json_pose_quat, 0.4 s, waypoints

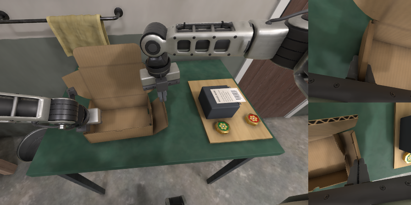R 434 -86 126, 1 -14 -99, 1 -99 14, 1. L 442 186 18, 44 0 -90, 1 -100 0, 9. Base. Head -8 50. Camera 115 -12 485, 64 -9 -76, -14 -99 0
{"right": {"position": [0.434, -0.086, 0.126], "rotation": [0.068, 0.998, 0.003, 0.004], "gripper": 0.001}, "left": {"position": [0.442, 0.186, 0.018], "rotation": [0.001, -0.975, -0.003, -0.224], "gripper": 0.009}, "base": [0.000, 0.000, 0.000], "head": [-0.141, 0.871]}

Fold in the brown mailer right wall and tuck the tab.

{"right": {"position": [0.433, -0.035, 0.137], "rotation": [0.148, 0.989, 0.008, -0.001], "gripper": 0.000}, "left": {"position": [0.442, 0.188, 0.011], "rotation": [0.002, -0.974, -0.003, -0.228], "gripper": 0.006}}
